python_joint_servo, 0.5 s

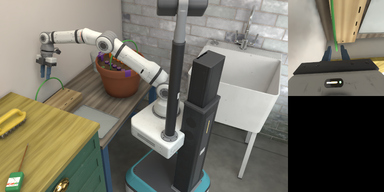R joints -24 53 48 23 77 91, 689 368 226, -10 36 -93, -95 -30 -1, 30. Torso joints 387. Base. Camera -576 920 1046, 52 -60 -61, -75 -67 1
arm.servo_j([-0.414, 0.923, 0.845, 0.395, 1.338, 1.594])
arm.gripper.move(0.030)
torso.move(0.387)
base.move(0.000, 0.000, 0.000)

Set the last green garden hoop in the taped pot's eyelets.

arm.servo_j([-0.417, 0.939, 0.884, 0.401, 1.287, 1.571])
